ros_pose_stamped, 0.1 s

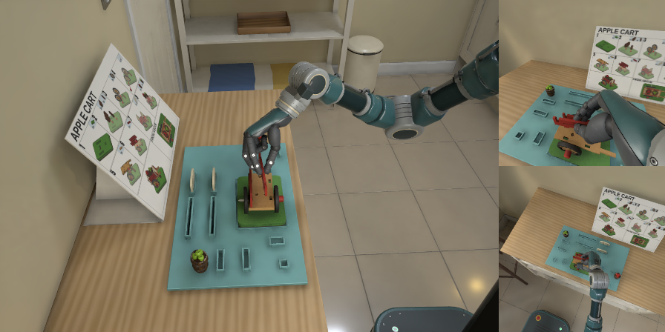R 582 -130 130, 1 55 -84, 100 -1 1, 1, tips 15 38 124, 24 53 126, 7 54 125, -10 42 57, -22 41 51. Base. Camera 599 548 750, 1 -74 -67, -100 0 -2
pose: {position: {x: 0.5820, y: -0.1297, z: 0.1302}, orientation: {x: -0.680, y: -0.675, z: -0.205, w: 0.199}}
gripper: {position: 0.0009}
thumb: {thumb_x: 0.0152, thumb_y: 0.0376, thumb_z: 0.1241}
index: {index_x: 0.0241, index_y: 0.0525, index_z: 0.1258}
middle: {middle_x: 0.0065, middle_y: 0.0545, middle_z: 0.1249}
ring: {ring_x: -0.0098, ring_y: 0.0422, ring_z: 0.0566}
little: {little_x: -0.0219, little_y: 0.0412, little_z: 0.0514}
base: {forward: 0.0000, left: 0.0000, turn_left: 0.000}

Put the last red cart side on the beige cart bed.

pose: {position: {x: 0.5663, y: -0.1332, z: 0.1135}, orientation: {x: -0.680, y: -0.675, z: -0.205, w: 0.199}}
gripper: {position: 0.0000}
thumb: {thumb_x: 0.0161, thumb_y: 0.0462, thumb_z: 0.1211}
index: {index_x: 0.0229, index_y: 0.0478, index_z: 0.1242}
middle: {middle_x: 0.0060, middle_y: 0.0514, middle_z: 0.1235}
ring: {ring_x: -0.0099, ring_y: 0.0419, ring_z: 0.0565}
little: {little_x: -0.0212, little_y: 0.0404, little_z: 0.0521}
base: {forward: 0.0001, left: 0.0000, turn_left: 0.000}
